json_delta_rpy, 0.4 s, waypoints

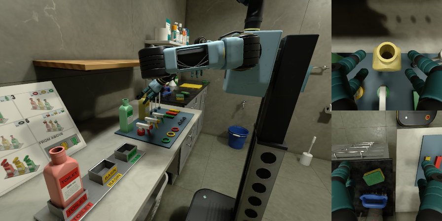R 348 -348 255, 0 0 -100, 0 100 0, 112, tips 19 -66 131, 19 66 131, -19 66 131, -19 -66 131. L 527 72 144, 64 2 -77, 3 -100 0, 68, tips 19 42 131, 19 -42 131, -19 -42 131, -19 42 131. Base. Camera 70 795 376, 39 -86 -34, -90 -43 4

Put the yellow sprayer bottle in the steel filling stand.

{"right": {"position": {"x": -0.2, "y": -0.2, "z": -0.1}, "rotation": {"roll": -0.1, "pitch": -0.1, "yaw": 0.0}}, "left": {"position": {"x": 13.1, "y": 1.0, "z": -36.5}, "rotation": {"roll": -0.1, "pitch": -0.2, "yaw": -0.2}, "thumb": {"thumb_x": 0.0, "thumb_y": 0.3, "thumb_z": 0.0}, "index": {"index_x": 0.0, "index_y": 0.3, "index_z": 0.0}, "middle": {"middle_x": 0.0, "middle_y": 0.3, "middle_z": 0.0}, "ring": {"ring_x": 0.0, "ring_y": -0.1, "ring_z": 0.0}}}
